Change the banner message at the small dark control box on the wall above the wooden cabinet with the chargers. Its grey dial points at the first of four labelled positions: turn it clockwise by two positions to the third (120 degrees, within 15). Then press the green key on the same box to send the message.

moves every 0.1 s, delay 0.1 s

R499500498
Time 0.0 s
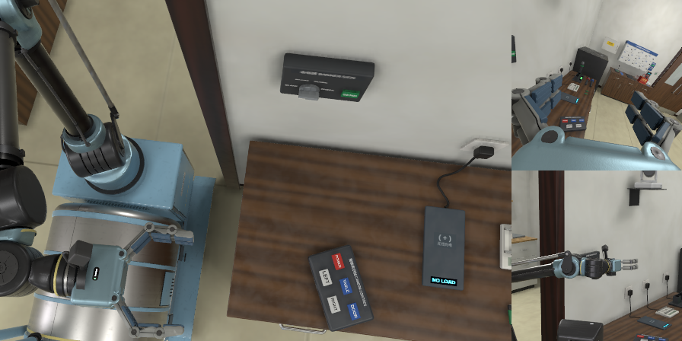C577 R475674247599511493495487401120

R500500499
R501500501499499502500
R503502504497496505500
R506503507494493508500
R509504510492491510500
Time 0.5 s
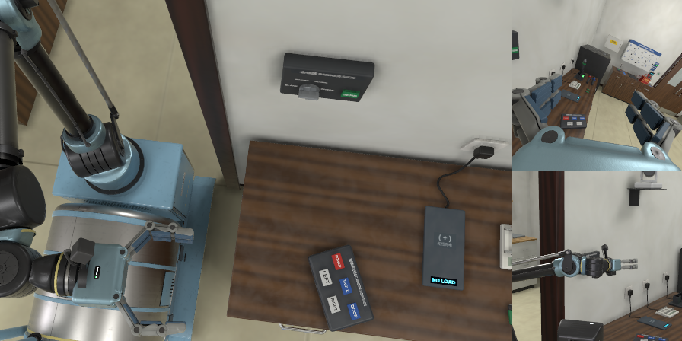C577 R476675248599515496499484401120

R510505512491489512500
R511506513490488512500
R511505514490487512500
R512506515490487511500
R512505514489486510500
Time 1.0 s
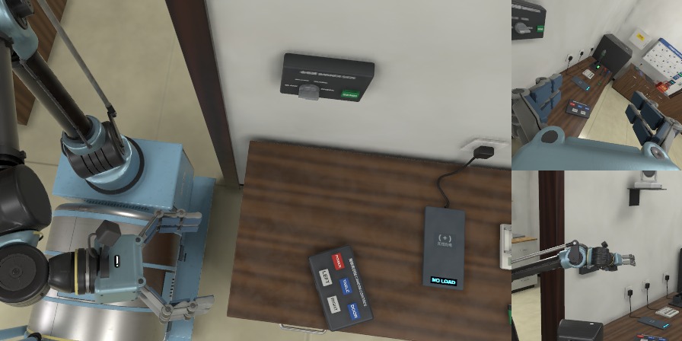C577 R482678256592537512525468409120

R512505515489485508500
R513505516489485507500
R513506517489485505500
R513505517489484503500
R513505517489484502500
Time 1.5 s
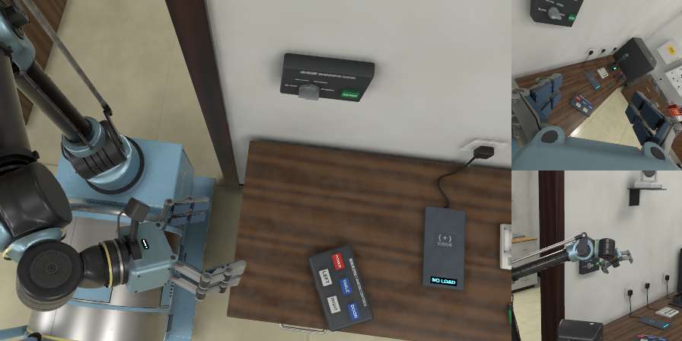C577 R488681265582551526551454427120

R514505517489483500500
R514505519490483498500
R515505517491483497500
R514505518492483495500
R514505517493483494500
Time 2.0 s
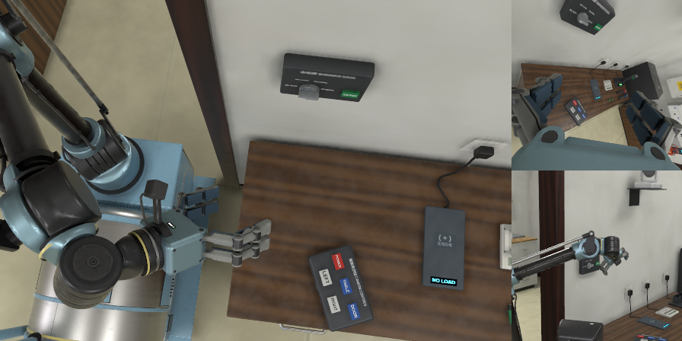C577 R496684275574554540567441455120

R513505518493483493500
R514505517493483492500
R513504517494483491500
R513504517495483490500
R512504517496483490500
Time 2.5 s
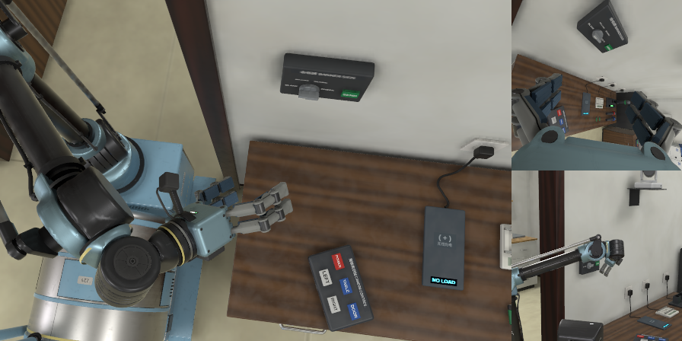C577 R502686285567549555567427483120

R513504517497484490500
R513503515497484489500
R512503516497484488500
R512503515498484488500
R512504516498484488500
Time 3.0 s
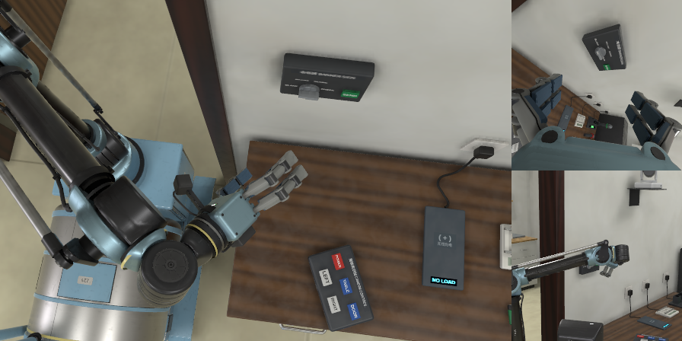C577 R509688294558540571552415505120

R512504515499484488500
R511503516499484488500
R512503515500485488500
R511504515500485487500
R511504514500485487500
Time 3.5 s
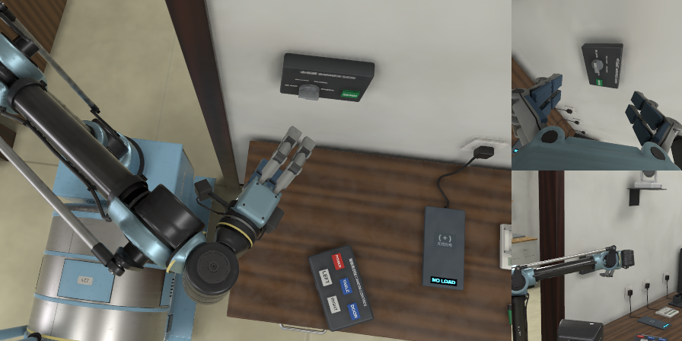C577 R514690303545530584529406518120

R510503514500485488500
R509502512500487490500
R507502509500490492500
R505502505500494495500
R503501502500496497500
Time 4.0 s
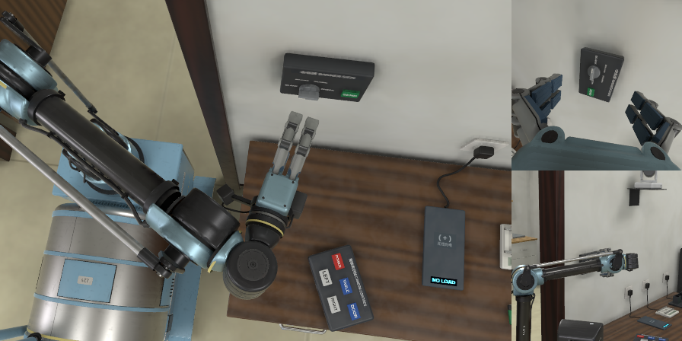C577 R518691309532524592509403522120

R501500500
hold
R500499499
hold
hold
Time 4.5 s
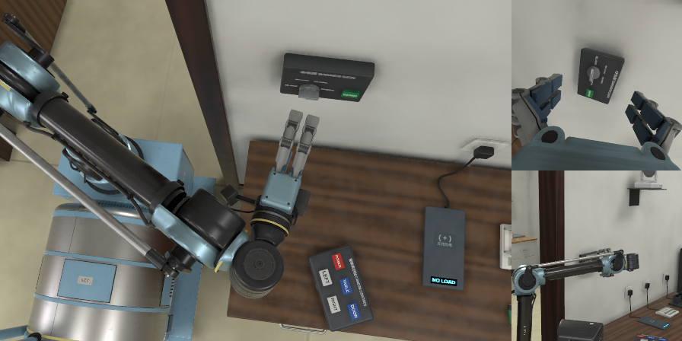C577 R519692310530524592507403523120

hold
hold
R500500497
hold
hold
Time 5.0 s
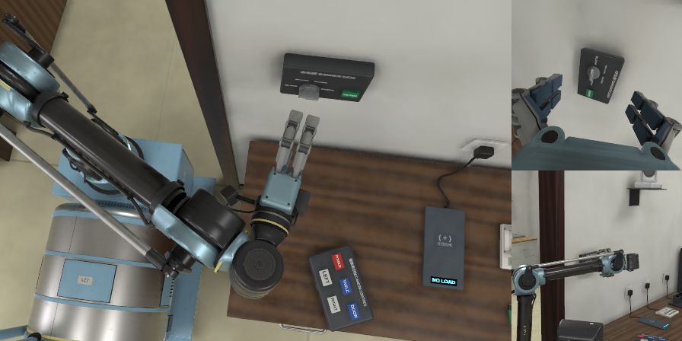C577 R519692310530524592507403523120

R500499499
hold
R500501501501499500460
R503507509505495499460
R507513519510491498460
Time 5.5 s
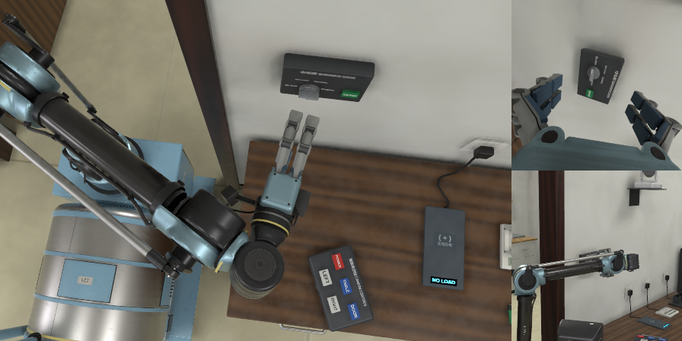C577 R519693311528521594506402520106

R509517526513489497460
R508518529513489497460
R507514526511490498466
R506510521507493498500
R503505514504496499500
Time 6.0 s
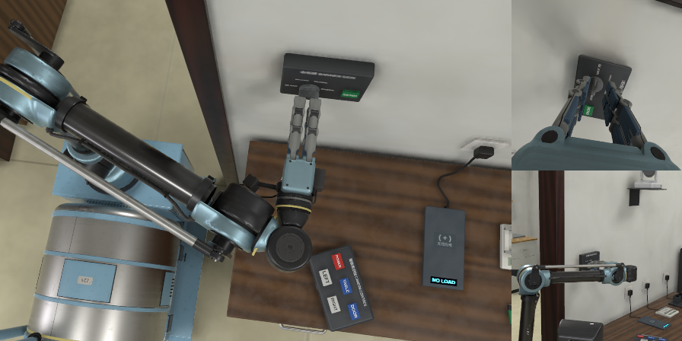C577 R523700325512502599500400502032

R501502510
hold
hold
R500499499500500500468
hold
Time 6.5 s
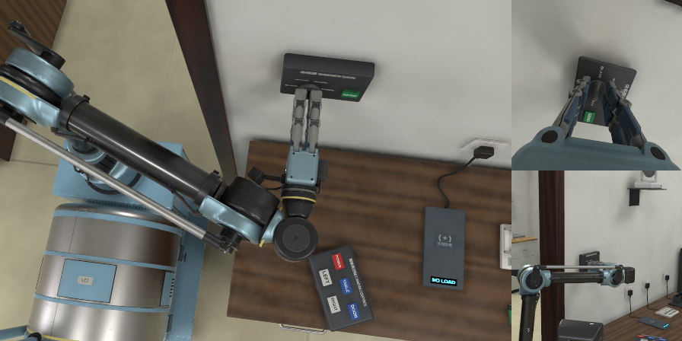C577 R523701328511500599500400500031

hold
R500500498
hold
hold
R500500498501500511500
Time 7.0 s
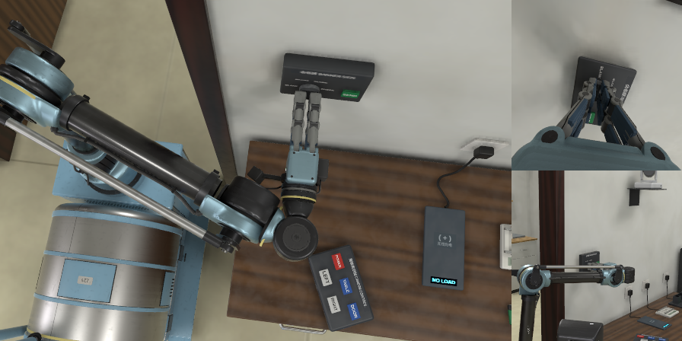C577 R523701328510500599501400500010

R500500498503500524500
R500500498504500537500
R500500498505500546500
R500500498506500552500
R500501498506499556500
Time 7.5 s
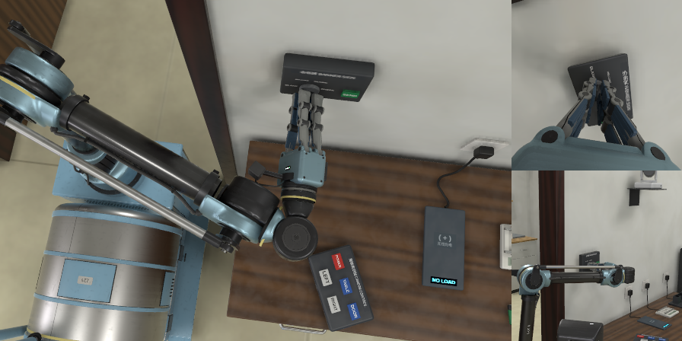C577 R524701328511500599561421493010

R500501498506499557500
R499501498506499557500
R499501498506499556500
R499502498506499554500
R499502498505498548500
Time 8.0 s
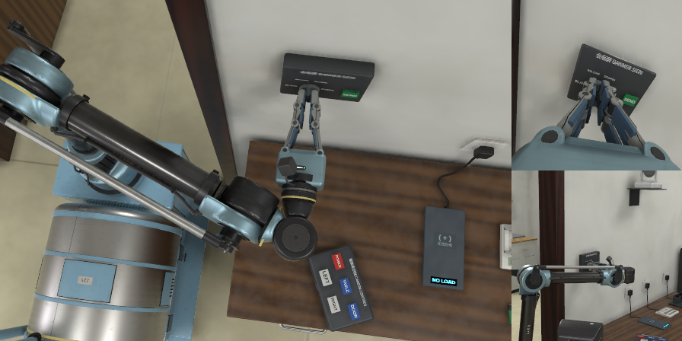C577 R524700328512499599599507488010

R498502498504498540500
R498502498502499529500
R498502498501499520522
R497501498500499511500
hold
